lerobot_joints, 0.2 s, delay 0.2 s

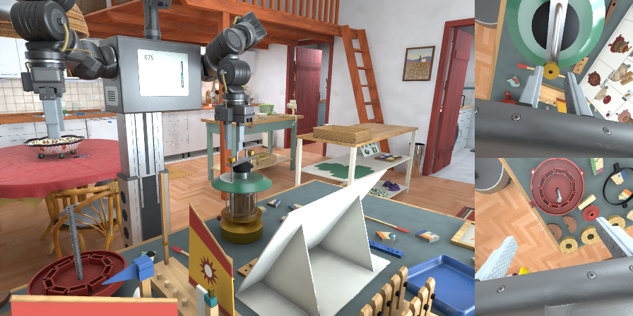R joints 134 53 -138 102 -74 22 -122, 482 -444 402, 0 -1 -100, 96 -29 0, 110. L joints 109 -11 -121 71 -63 28 92, 557 -10 314, 0 -1 -100, 99 15 0, 30. Torso joints 900. Base. Camera 1194 -589 490, -71 66 -24, 68 73 0
{"right_j1.pos": 133.7, "right_j2.pos": 53.1, "right_j3.pos": -137.7, "right_j4.pos": 101.9, "right_j5.pos": -74.5, "right_j6.pos": 22.2, "right_j7.pos": -122.2, "right_grip.pos": 100, "left_j1.pos": 108.5, "left_j2.pos": -10.8, "left_j3.pos": -120.9, "left_j4.pos": 70.9, "left_j5.pos": -63.1, "left_j6.pos": 28.2, "left_j7.pos": 92.1, "left_grip.pos": 27, "t1.pos": 900.5, "forward.pos": 0.0, "left.pos": 0.0, "turn_left.pos": 0.0}

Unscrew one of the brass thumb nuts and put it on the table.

{"right_j1.pos": 134.2, "right_j2.pos": 54.1, "right_j3.pos": -138.0, "right_j4.pos": 102.0, "right_j5.pos": -74.7, "right_j6.pos": 22.1, "right_j7.pos": -123.0, "right_grip.pos": 100, "left_j1.pos": 112.4, "left_j2.pos": -12.9, "left_j3.pos": -127.7, "left_j4.pos": 73.4, "left_j5.pos": -54.1, "left_j6.pos": 32.5, "left_j7.pos": 42.7, "left_grip.pos": 27, "t1.pos": 899.7, "forward.pos": 0.0, "left.pos": 0.0, "turn_left.pos": 0.0}
